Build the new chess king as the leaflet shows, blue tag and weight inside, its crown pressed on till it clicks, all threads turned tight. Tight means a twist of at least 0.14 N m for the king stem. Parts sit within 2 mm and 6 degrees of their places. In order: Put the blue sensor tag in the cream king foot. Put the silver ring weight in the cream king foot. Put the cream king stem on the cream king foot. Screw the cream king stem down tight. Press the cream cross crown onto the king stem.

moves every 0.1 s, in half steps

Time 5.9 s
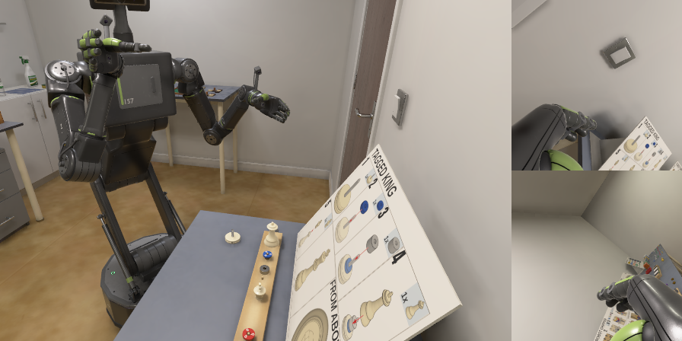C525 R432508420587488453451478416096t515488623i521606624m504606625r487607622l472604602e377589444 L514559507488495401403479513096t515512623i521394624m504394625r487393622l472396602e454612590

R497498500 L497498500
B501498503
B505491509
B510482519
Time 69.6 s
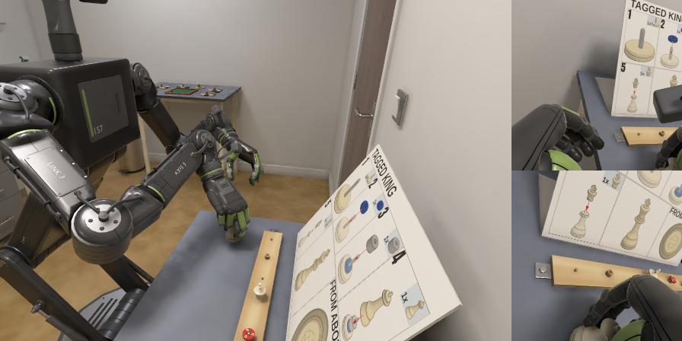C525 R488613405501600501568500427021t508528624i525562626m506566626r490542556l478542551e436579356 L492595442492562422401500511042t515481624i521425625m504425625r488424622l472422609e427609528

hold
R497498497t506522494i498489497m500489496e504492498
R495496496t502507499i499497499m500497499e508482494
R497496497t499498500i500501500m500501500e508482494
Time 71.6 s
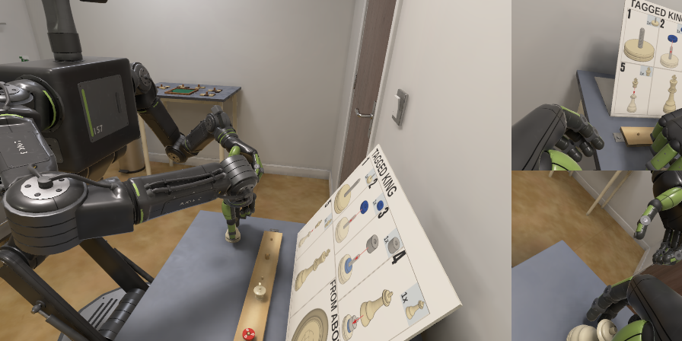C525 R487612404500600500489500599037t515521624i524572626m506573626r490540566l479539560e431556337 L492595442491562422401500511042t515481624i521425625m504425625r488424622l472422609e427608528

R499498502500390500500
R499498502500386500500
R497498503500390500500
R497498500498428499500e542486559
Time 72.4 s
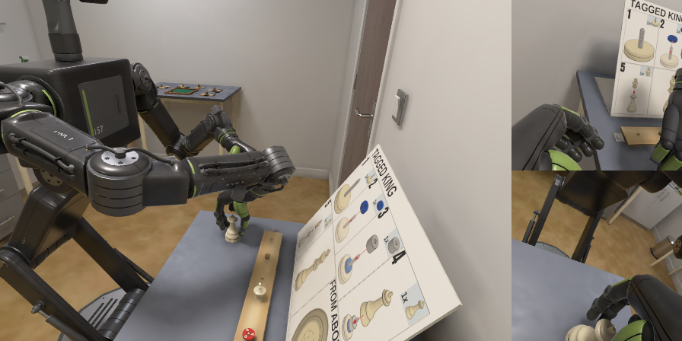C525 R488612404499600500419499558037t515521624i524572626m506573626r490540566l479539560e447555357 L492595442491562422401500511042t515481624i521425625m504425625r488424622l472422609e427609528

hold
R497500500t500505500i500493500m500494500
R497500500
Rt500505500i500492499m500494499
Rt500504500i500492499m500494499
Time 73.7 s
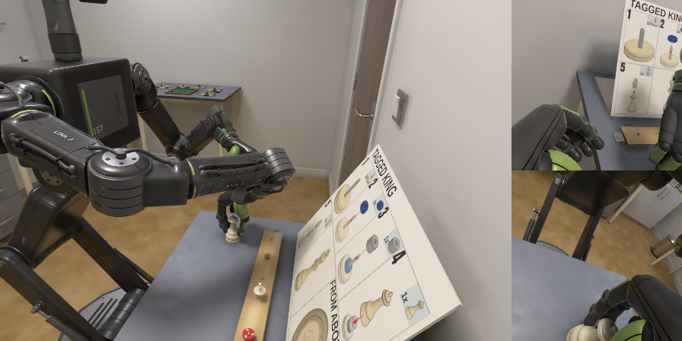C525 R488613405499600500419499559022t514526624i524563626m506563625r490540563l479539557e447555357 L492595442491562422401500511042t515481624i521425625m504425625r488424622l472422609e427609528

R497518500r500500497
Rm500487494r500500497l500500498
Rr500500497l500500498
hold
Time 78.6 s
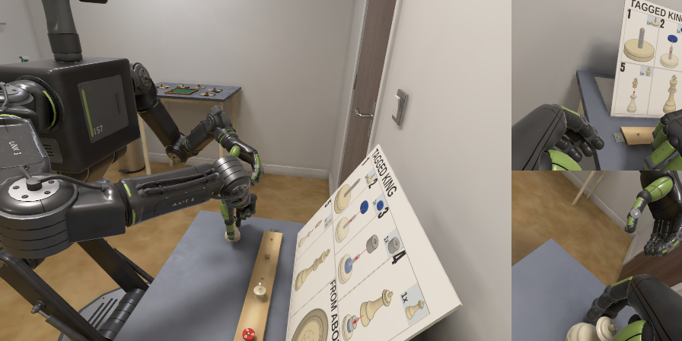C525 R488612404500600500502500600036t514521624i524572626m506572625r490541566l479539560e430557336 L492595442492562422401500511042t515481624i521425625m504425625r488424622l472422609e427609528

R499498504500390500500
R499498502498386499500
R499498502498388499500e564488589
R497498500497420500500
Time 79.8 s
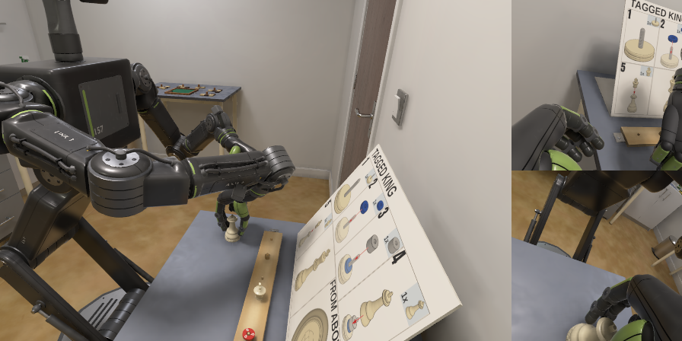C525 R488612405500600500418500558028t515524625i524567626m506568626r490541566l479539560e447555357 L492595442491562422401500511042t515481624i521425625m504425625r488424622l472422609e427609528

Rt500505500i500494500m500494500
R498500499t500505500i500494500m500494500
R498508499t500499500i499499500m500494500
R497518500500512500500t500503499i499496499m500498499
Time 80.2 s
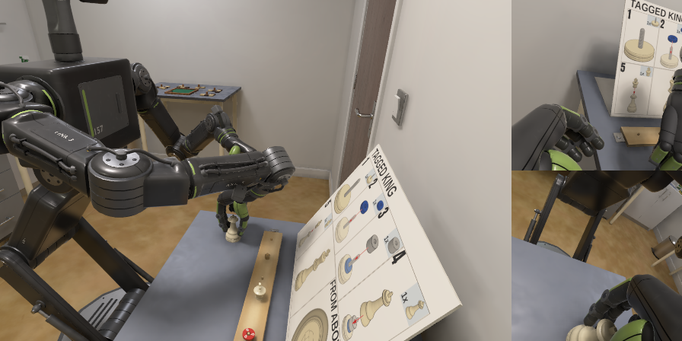C525 R488613405500600500419500559024t515525625i524564626m506563626r490541566l479539560e447556357 L492595442492562422401500511042t515481624i521425625m504425625r488424622l472422609e427609528

R498520499500546500500t501515496i498491497m500494497r500500498l500501498
R500514497500578500500t503527492i498486496m500490495r500500497l501500497
R498514496500594500500t504533489i497484495m500486494r500500497l501500497
R498516496500596500500r500500497l501501497
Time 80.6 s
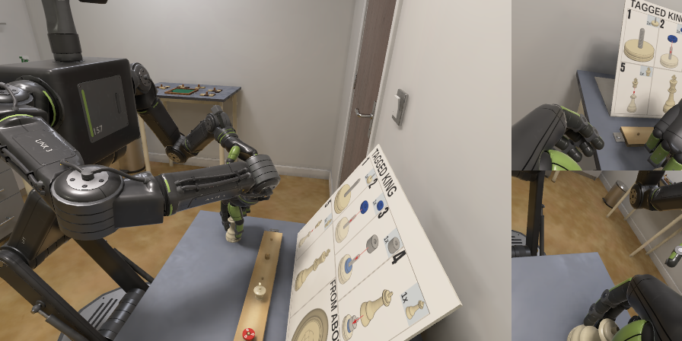C525 R488614405500600500462500593023t512526624i524563626m507564626r490541563l479539557e440559347 L492595442491562422401500511042t515481624i521425625m504425625r488424622l472422609e427609528

R497516497500596500500t506531489r500500497l501500497
R497518497500596500500t506531489i497484494m499485493r500500497l500500498
R497518497500596500500r500500497l500500498
R497518497500596503500
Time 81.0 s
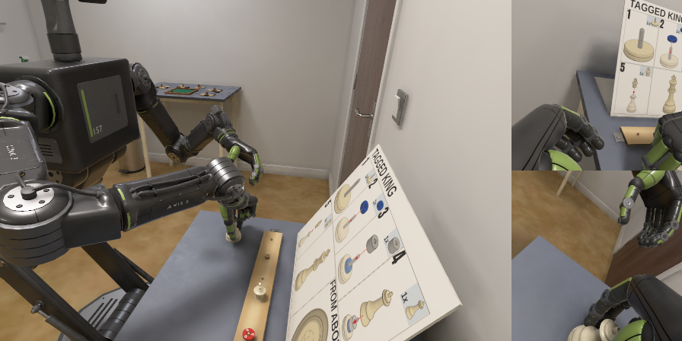C525 R488614405500600500531500595023t511526624i524563626m507565626r490540559l479540554e427559334 L492595442492562422401500511042t515481624i521425625m504425625r488424622l472422609e427609528

R495518496500596503500r500501497l500501498
R494518498502596501500
R494520498500594500500
R496520499500594503500r499501499l500501499
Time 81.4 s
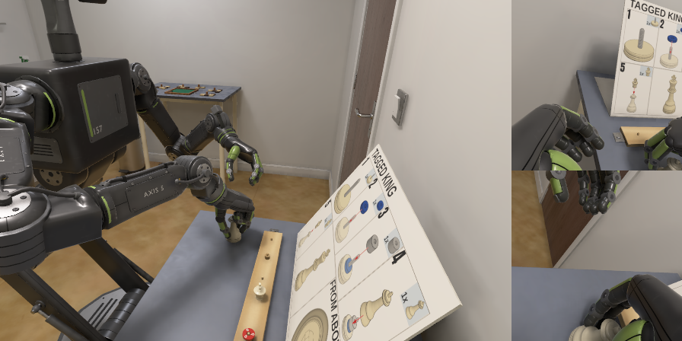C525 R488614405501600500579499561022t510526624i524562625m507565626r490541557l479541552e422559330 L492595442492562422401500511042t515481624i521425625m504425625r488424622l472422609e427609528

R496520499500596503500
R496520499500598503500
R496520499500598503500t508530490r500501499
R496520499500596503500
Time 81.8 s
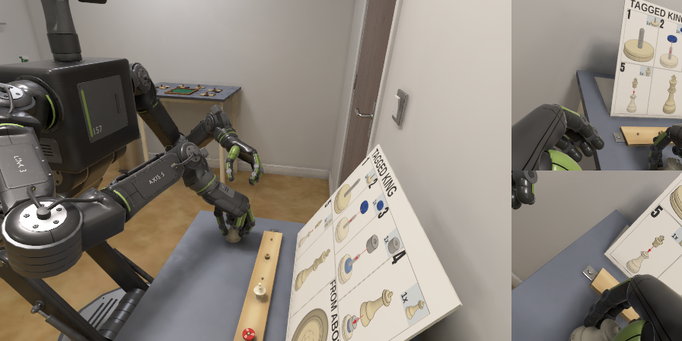C525 R488614405501600501599499487022t508526624i524562625m507565626r490542556l478541551e427567337 L492595442492562422401500511042t515481624i521425625m504425625r488424622l472422609e427609528

R494520500500596503500
R494520500500596503500
R494520500499590504500
R494520500499558504500
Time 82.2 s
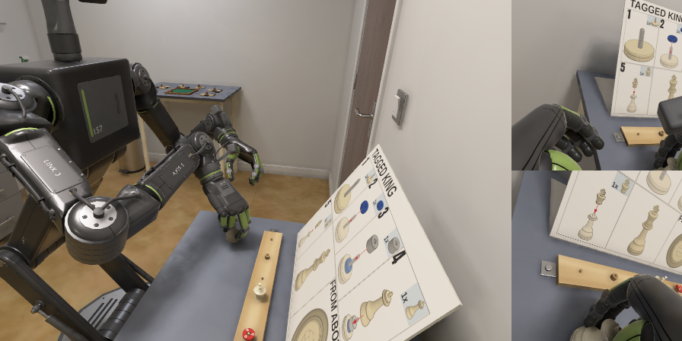C525 R488614405501600500570499429022t507527623i524562625m507566626r490543556l478541551e436576353 L492595442492562422401500511042t515481624i521425625m504425625r488424622l472422609e427609528

hold
hold
hold
R496498499502500501500t506515497i499492498m499492497
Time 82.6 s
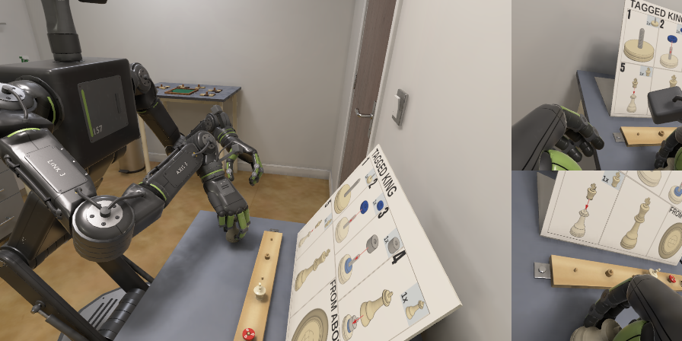C525 R488614405501600500568499426022t507527623i524562625m507566626r490543556l478541551e437577356 L492595442492562422401500511042t515481624i521425625m504425625r488424622l472422609e427609528

R494496500500500503500t499500500i500499500m500499500e504488495
R494494500t499498500i500502500m500502500e508480494
R494488500500492500500t499496500i499504500m500505500e505478488
R497488500500454500500t503494500i500510500m500508500r500499502l500499502e485474456
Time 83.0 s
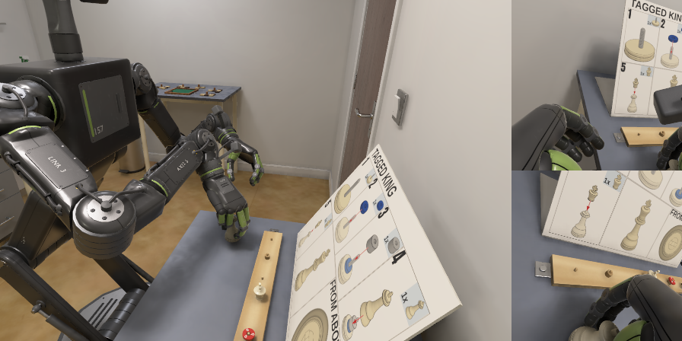C525 R488613405500600500572500431029t506523624i524566626m506569626r490543556l478541551e438574354 L492595442491562422401500511042t515481624i521425625m504425625r488424622l472422609e427609528

R498494499500412500500t506496501i499508500m500505500r500497503l500499504e461466425
R497498497500390500500t506498501r500498506l500499503
R496496499500386500500t505501501r500499504l501499505
R497496500501390498500t503501500
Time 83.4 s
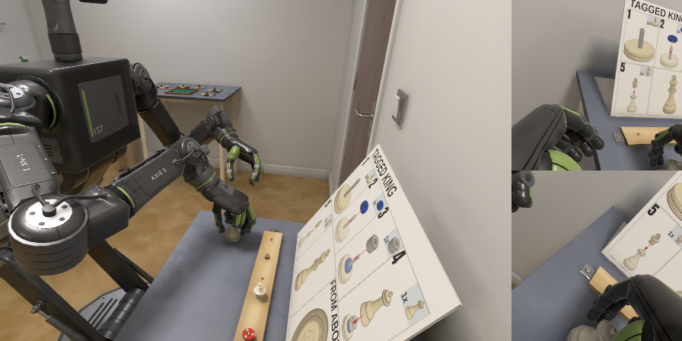C525 R487613405499600499600501502037t513521625i524572626m507573626r490540562l478540557e428567338 L492595442491562422401500511042t515481624i521425625m504425625r488424622l472422609e427609528

R499496502501394498500r500500502l501499503
R500498500501402498500t501500500r500500502l500500502
R500496500501412498500t501500500r500500502
R500496500503418500500r500500502l500500501
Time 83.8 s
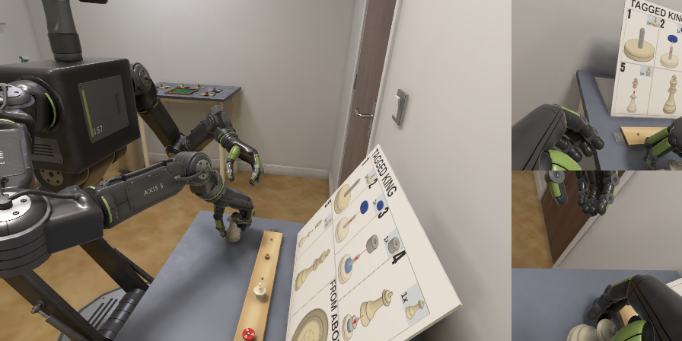C525 R487613405499600499576501565037t515521625i523572626m507573626r490540564l478539559e422560330 L492595442491562422401500511042t515481624i521425625m504425625r488424622l472422609e427609528

R500496500503420500500r500500502
R500496500501420498500
R500496503501416498500
R500498503500408500500
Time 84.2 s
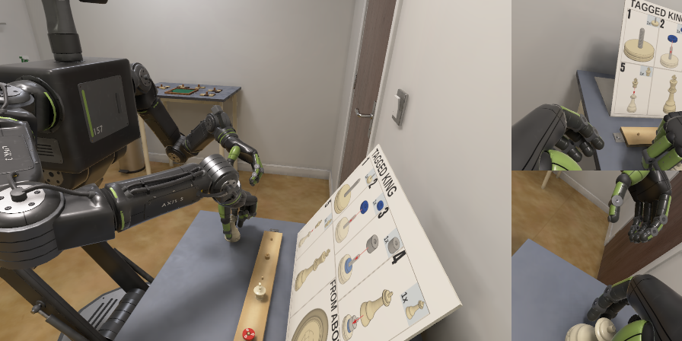C525 R488612405500600500525500597036t515521625i523572626m507573626r490540566l478539560e425558333 L492595442492562422401500511042t515481624i521425625m504425625r488424622l472422609e427609528

R499498502500398500500
R499498502500392500500
R499498502500388500500
R497498503500386500500e571484587
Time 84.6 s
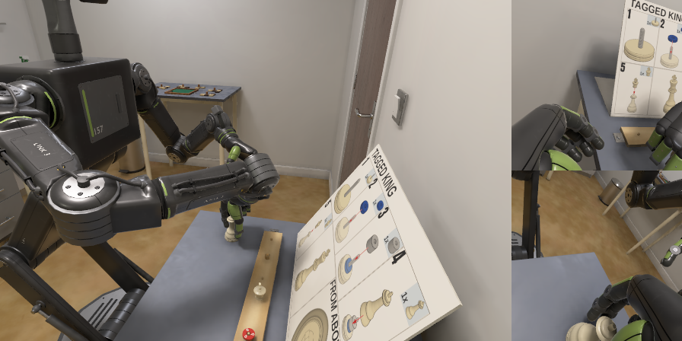C525 R488612405500600501448499585036t515521625i523572626m507573626r490540566l478539560e438560346 L492595442491562422401500511042t515481624i521425625m504425625r488424622l472422609e427609528

R496498502500394500500
R497496500498434499500e537482552
R498498499497474500500
hold
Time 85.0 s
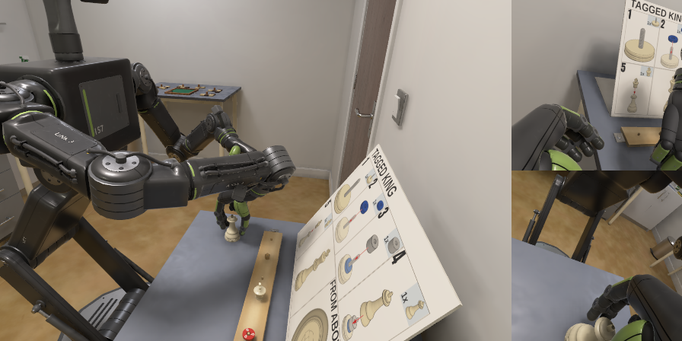C525 R488612405499600501418499558036t515521625i524572626m507573626r490540566l478539560e447557357 L492595442491562422401500511042t515481624i521425625m504425625r488424622l472422609e427609528

hold
hold
hold
R497500500t500506500i500494500m500494500
hold
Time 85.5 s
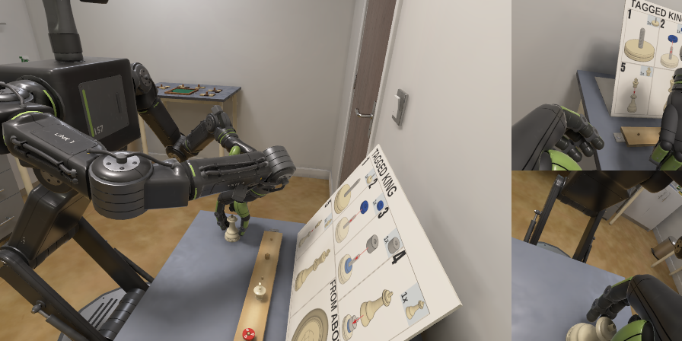C525 R488612405499600500418499558030t515524625i524569626m507570626r490540566l478539560e447557358 L492595442491562422401500511042t515481624i521425625m504425625r488424622l472422609e427609528

R496500499t500505500i500494500m500494500
Rt500505500i500494500m500494500
R497504500t500500499i500494500m500494500
R497516500t500501499i500498499m500499499
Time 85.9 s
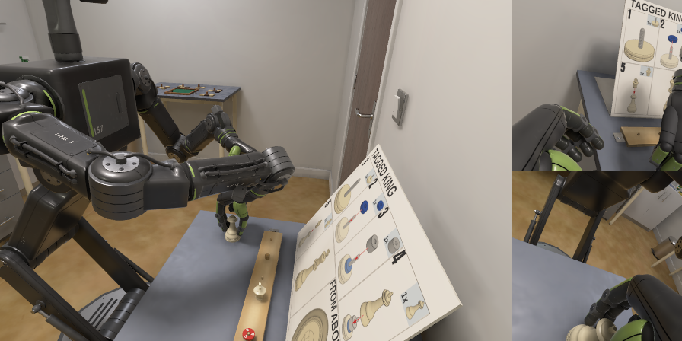C525 R487613405499600500418499558024t515525625i524564626m507564626r490540566l478539560e447557358 L492595442492562422401500511042t515481624i521425625m504425625r488424622l472422609e427609528

R498522499500522497500t501513497i499494498m500495498r500500499l501500499
R498518499498558499500t503524493i498490497m499491496r500500497l501500497
R500514497500584500500t504532489i498486495m499486494
R500514497502594501500r500500497l501500497
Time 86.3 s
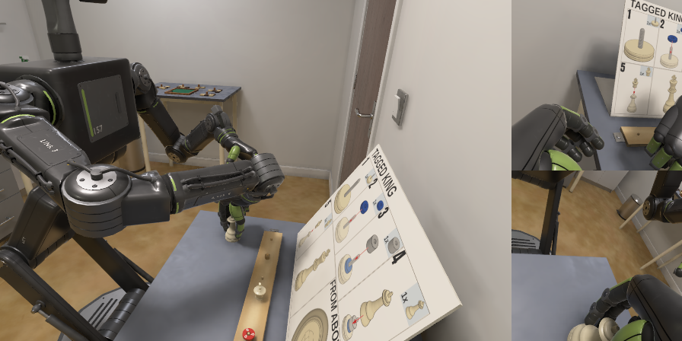C525 R488614405500600500451500587023t514526624i524564625m506565626r490540563l479539557e441560350 L492595442491562422401500511042t515481624i521425625m504425625r488424622l472422609e427609528

R497516497500596500500i498485495r500500497
R497516497500596500500i497486496l500500498
R497518497500596500500t505530490r500500497l500500498
R497518497500596500500
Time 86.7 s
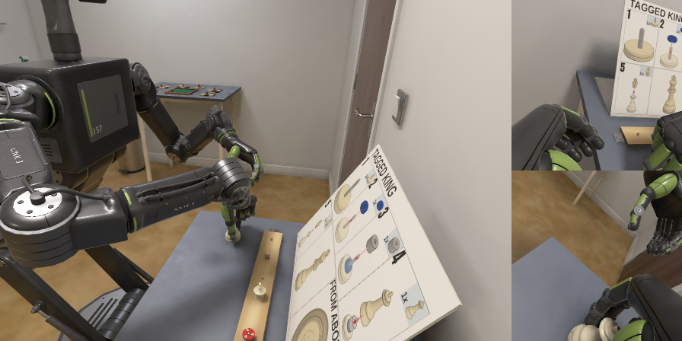C525 R488614405500600500519500598023t513527624i524564625m506565626r490540560l479539554e429562336 L492595442491562422401500511042t515481624i521425625m504425625r488424622l472422609e427609528

R496518499500596500500r500501497l500501498
R496518499500596503500
R496518499500594503500
R496518499502594501500r500501499l500501498
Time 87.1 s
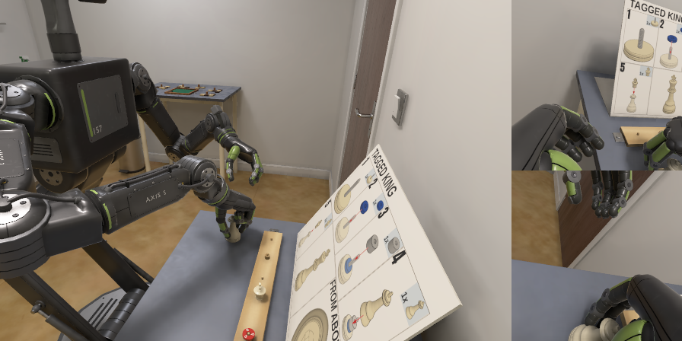C525 R488614405500600500572500570023t512527624i524564625m506565626r490540558l479540553e421561331 L492595442492562422401500511042t515481624i521425625m504425625r488424622l472422609e427609528

R496518499502596501500
R497520500500598503500
R497518500500598503500r499501499l500501500
R497518500500596503500
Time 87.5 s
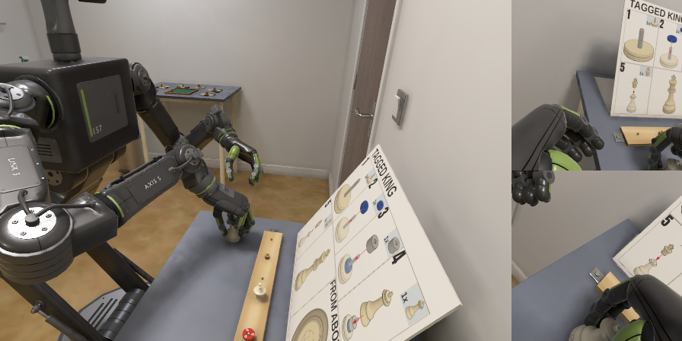C525 R488614405500600501600500499023t511527624i524564625m506566626r490542556l478542551e424569336 L492595442492562422401500511042t515481624i521425625m504425625r488424622l472422609e427609528

R497518500500596503500
R497520500500596503500
R497520500500596503500
R496520502499582504500
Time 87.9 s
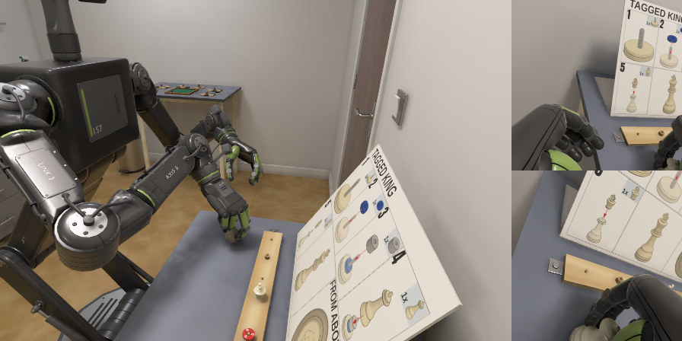C525 R488614405501600501576500435023t510527624i524563625m506566626r490542556l478542551e433578351 L492595442492562422401500511042t515481624i521425625m504425625r488424622l472422609e427609528

R496520502499546504500
hold
hold
R497498500500500500500t507525492i498488496m500487495r500501500e505490497
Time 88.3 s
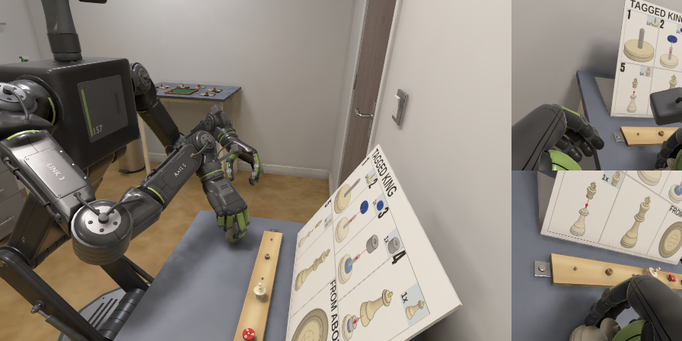C525 R488614405501600500568500426022t509527624i524564625m506566626r490542556l478542551e435580357 L492595442492562422401500511042t515481624i521425625m504425625r488424622l472422609e427609528

R497496500500500503500t503511498i499495499m500494498e510482495
R497494500t499499500i500501500m500501500r500499500e510480495
R496490499500492500500t499497500i500503500m500503500r500499500e505480488
R497490500500454500500t499495500i500504500m500506500e485474456
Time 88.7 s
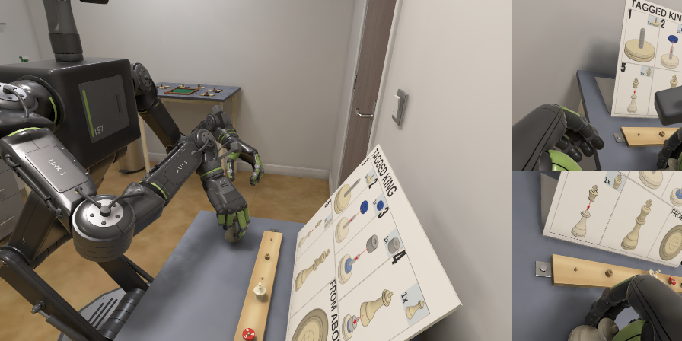C525 R488613405500600500572500431027t509525624i524566626m506568626r490542556l478542551e437576355 L492595442491562422401500511042t515481624i521425625m504425625r488424622l472422609e427609528

R497494500500412500500t502494500i500507500m500506500r500500503l501498502e463464424
R497496497500392500500t504496500m500504500r500499504l500499503
R497496497500386500500t504499501l501498505
R497496500501384498500t503501501r500499505l500499504
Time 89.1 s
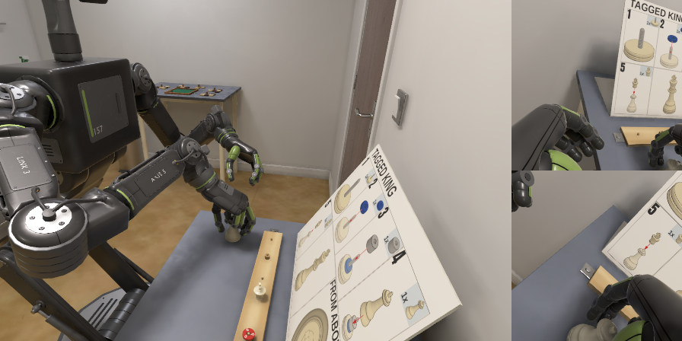C525 R487613405499600499600501502037t513520624i524573626m506573626r490541561l478540555e428568339 L492595442491562422401500511042t515481624i521425625m504425625r488424622l472422609e427609528

R499498502501386498500t502501500l500500502e457446442
R499498502501398498500r500500504l500500502
R500494500501412498500r500500502
R500496500501418498500t501500500r500500502
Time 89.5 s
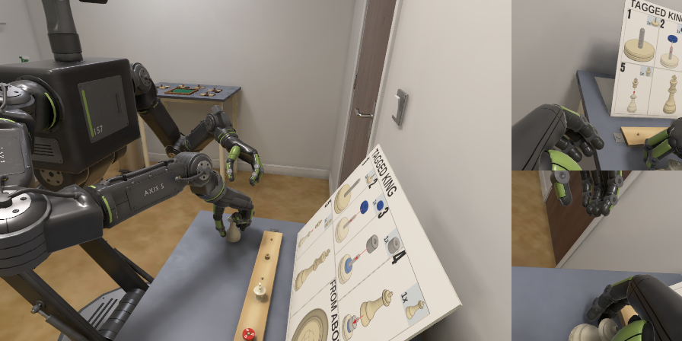C525 R487613405499600499574502567036t514521624i524573626m506573626r490540565l478540558e422559330 L492595442492562422401500511042t515481624i521425625m504425625r488424622l472422609e427609528

R500496500503420500500l501500501
R500498500503422500500
R502496501501420498500l500500501
R497496503500410500500e545498536
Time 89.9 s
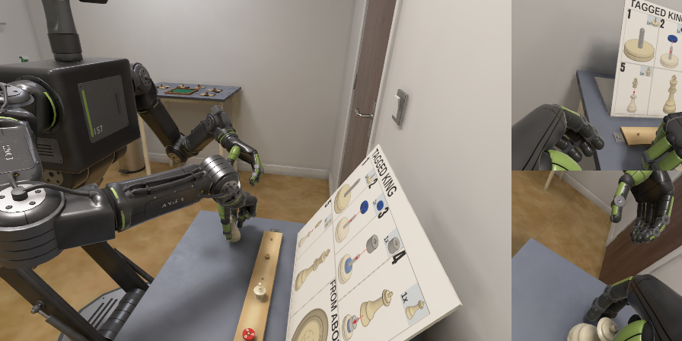C525 R487613405499600500523500597036t515521624i524573626m506573626r490540566l478540559e426558333 L492595442492562422401500511042t515481624i521425625m504425625r488424622l472422609e427609528

R497496503500402500500
R499498502501396498500
R499500502500390500500
R499498502500386500500e572488588
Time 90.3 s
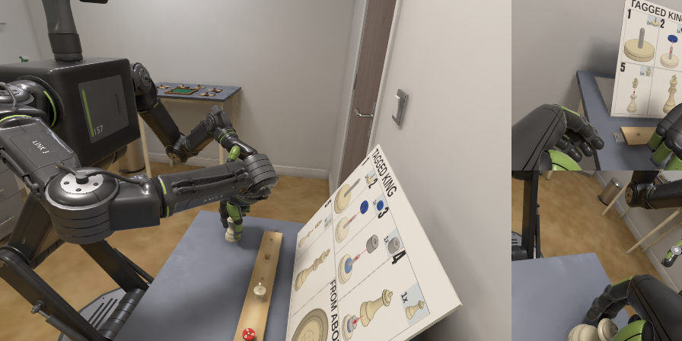C525 R487613405500600501448499585036t515521624i524573626m506573626r490540566l478540559e438559345 L492595442492562422401500511042t515481624i521425625m504425625r488424622l472422609e427609528

R497498503498394499500
R497498500497432500500
R497498500
hold
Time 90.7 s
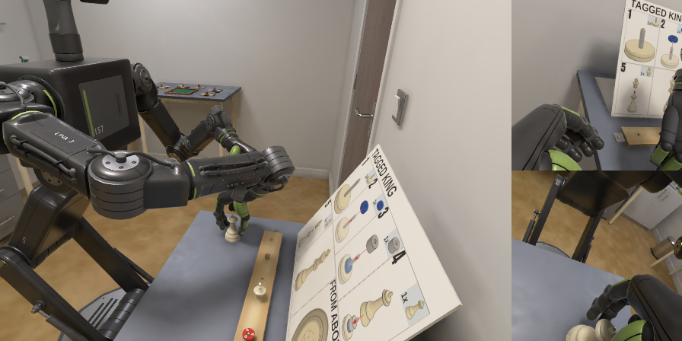C525 R487612405499600500419499558036t515521624i524573626m506573626r490540566l478540559e447556357 L492595442491562422401500511042t515481624i521425625m504425625r488424622l472422609e427609528

hold
R500500497t500505500i500494500m500494500
R501500496
R500500497t500505500i500494500m500494500
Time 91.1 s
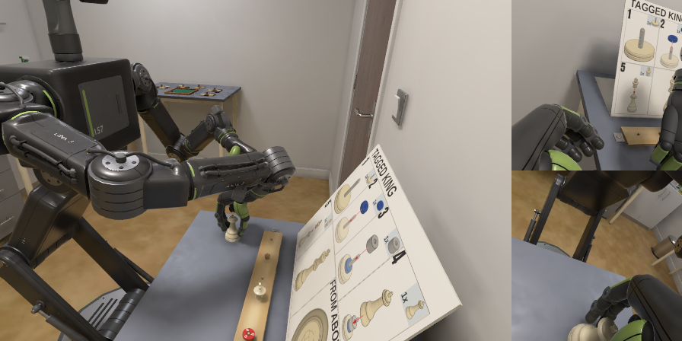C525 R488613404499600500419500558027t515526624i524567626m506568626r490540566l478540559e447556357 L492595442491562422401500511042t515481624i521425625m504425625r488424622l472422609e427609528

R498500499t500504500i499494500m500494500
R498508499t500504500i500494500m500494500
R498514499t500504499i499497499m500497499
R498514499t501517495i499493497m500493496r500500498l501500499
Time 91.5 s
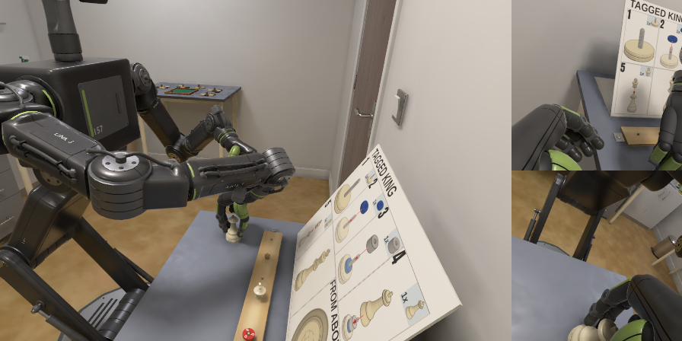C525 R488613405500600500419500558023t515526625i524564626m506565626r490540566l478540559e447557358 L492595442492562422401500511042t515481624i521425625m504425625r488424622l472422609e427609528

Rt503528490i498488495m499488494r500500497l501500497
Rt503531488i498486495m499485494r500500497
Rr500500497l501500498
R497512500500506500500m500484493r500500497l501500498
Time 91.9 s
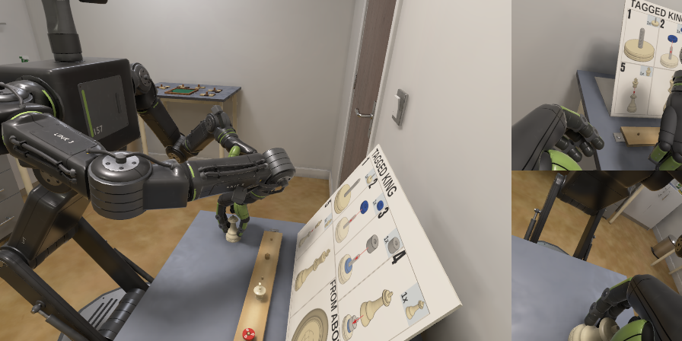C525 R488613404499600500419500559021t515528624i524564625m506566625r490540562l479540556e447557358 L492595442491562422401500511042t515481624i521425625m504425625r488424622l472422609e427609528

R497516500500538500500r500500497l500500498
R497522500500574500500
R497526497500592500500i497485495r500501497l500500498
R497528497500594500500
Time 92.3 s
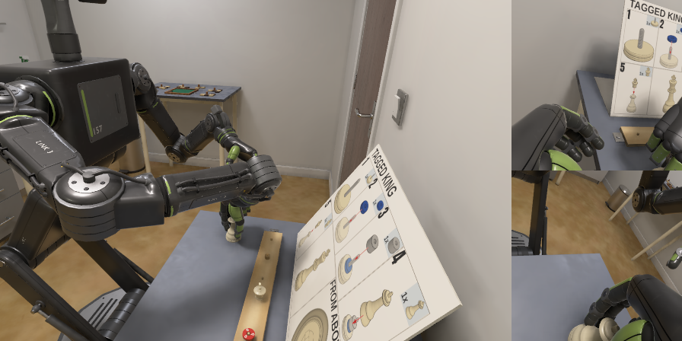C525 R488614405500600501459499591022t514528624i524563625m507566625r490540559l479540553e440560348 L492595442492562422401500511042t515481624i521425625m504425625r488424622l472422609e427609528

R497530497499596502500r500501498l500501498
R497532497499596502500
R498534496499596502500r500501498l500501499
R498534496499596502500
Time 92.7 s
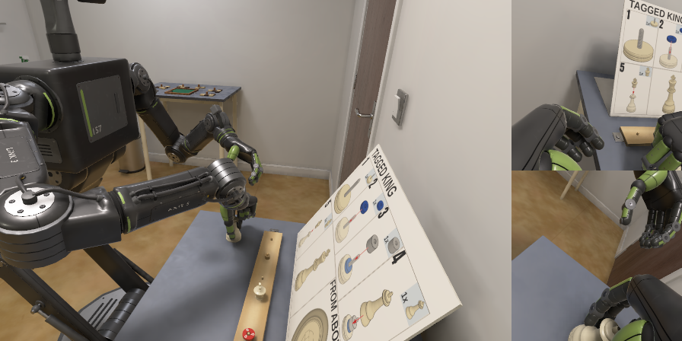C525 R488614405501600500528499596022t514527624i524563625m507565625r490541557l478541552e427561335 L492595442492562422401500511042t515481624i521425625m504425625r488424622l472422609e427609528

R497536497499596504500
R495536496499594504500r499502499l500501499
R495536496500594503500
R495536496500596503500
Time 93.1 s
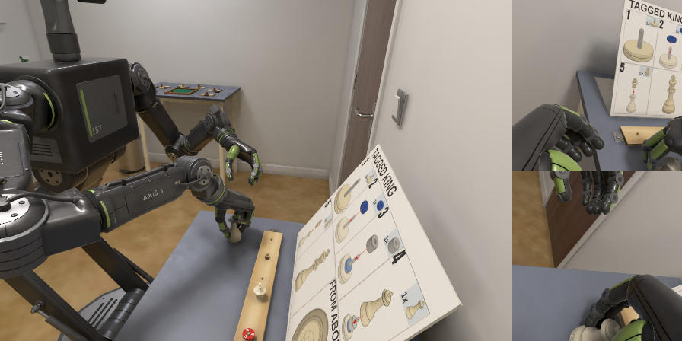C525 R488614405502600500582498557022t511527623i524562624m507565624r490543556l478542551e421561331 L492595442492562422401500511042t515481624i521425625m504425625r488424622l472422609e427609528

R497538495500596506500
R497538495500598506500
R497538495499598504500
R497538492499598504500
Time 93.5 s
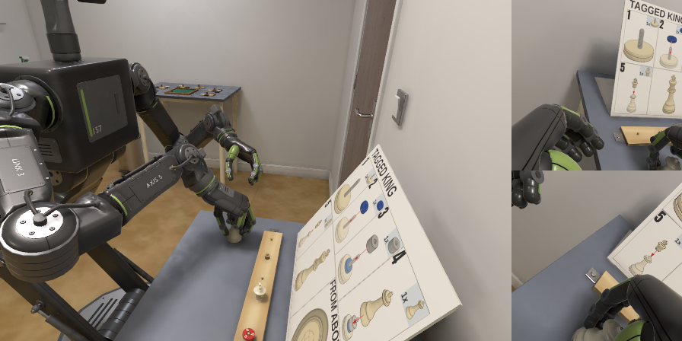C525 R488614405502600501600498491020t505528622i524560624m508566624r490543556l478542551e425570338 L492595443492562422401500511042t515481624i521425625m504425625r488424622l472422609e427609528

R497538492500598506500
R494538492502598507500
R491538495501594508500
R490538497499566507500
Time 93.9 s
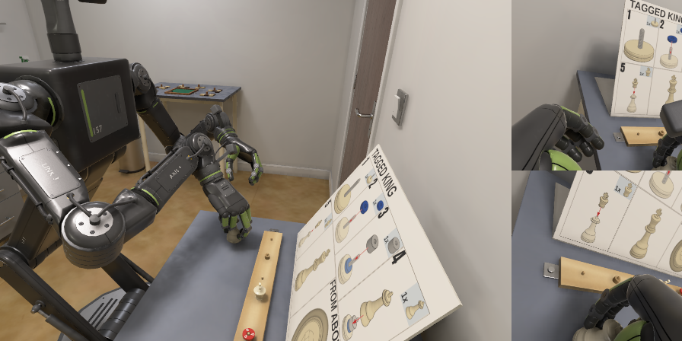C525 R489614405503600501572499431020t504529622i524560624m508567624r490543556l478542551e434579353 L492595442492562422401500511042t515481624i521425625m504425625r488424622l472422609e427609528

R490538497499528507500
hold
hold
R488516495t509518496i498493498m498490497e500496497
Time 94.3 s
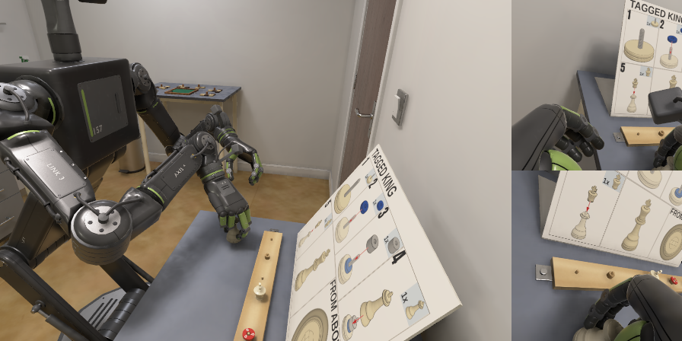C525 R489614405502600500568498427020t503529622i524560624m508567624r490543556l478542551e435580357 L492595442492561422401500511042t515481624i521425625m504425625r488424622l472422609e427609528

R488496495t501503500i500499500m500498500e508482494
R493494496t499498500i500501500m501502500e507484495
Rt498497500i500503500m501504500e501494498
Rt501492500i500510500m500508500r500499501l500499501
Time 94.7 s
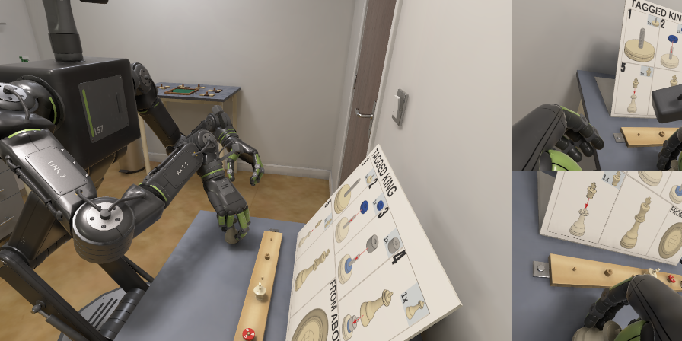C525 R488614404499600500568500427026t503526622i524563624m508570625r490543556l478542551e436578356 L492595442491562422401500511042t515481624i521425625m504425625r488424622l472422609e427609528

Rt507492501i500512500m499508500r500499502
Rt509495501m499503500r500498506l501498505
Rt508499501i499504500m499500500r500499504l501499503
R500494500t505494501i499507501m499504501r500499507l501499506
